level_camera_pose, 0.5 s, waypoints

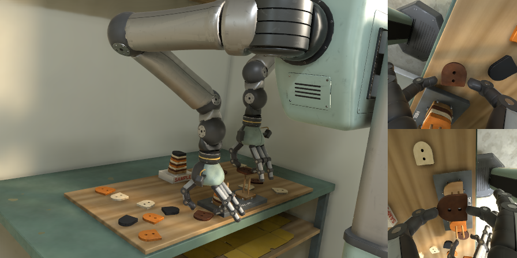R 202 328 1132, 0 100 -1, 67 -1 -74, 48, tips 0 -34 130, 23 82 143, 0 31 131, -23 82 143. L 71 413 968, 2 100 1, -93 1 37, 52, tips 0 36 132, 23 -102 130, 0 -34 133, -23 -102 129. Base. Camera 444, 2 18 98, 100 -10 0
R550582533500600499567499426048t500500500i500500500m500500500r500500500 L518603492502600501407501537052t500500500i500500500m500500500r500500500 B500500500

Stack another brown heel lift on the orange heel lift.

R552583533500600499570499428032t500512496i500497502m500482493r500497502 L518603492502600501407501537053t500500499
